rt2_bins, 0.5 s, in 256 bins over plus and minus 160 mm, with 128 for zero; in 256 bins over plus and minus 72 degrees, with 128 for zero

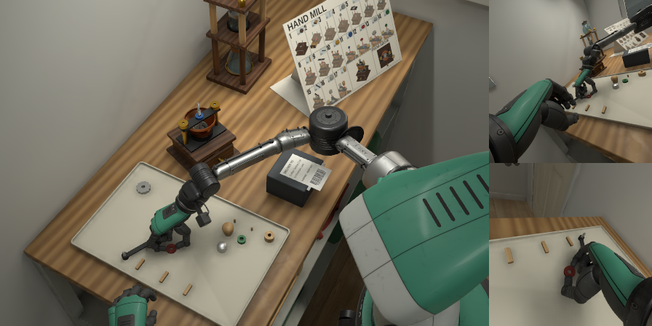R 604 -111 851, -9 19 -98, 90 44 1, 11, tips 18 28 107, 18 64 108, 7 43 67, -10 40 60, -21 40 54. L 564 85 968, 1 -55 -83, -41 76 -51, 16, tips 15 -32 124, 21 -62 125, 4 -62 125, -13 -63 122, -28 -65 109. Base. Camera 256 473 2004, 16 -61 -78, -97 -25 -1

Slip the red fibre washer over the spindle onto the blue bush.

0 130 92 181 128 128 124 231 127 127 128 127 130 129 128 129 128 128 129 127 128 129 128 128 128 128 128 128 128 213 128 128 128 128 128 128 128 128 128 128 128 128 128 128 128 128 128 128
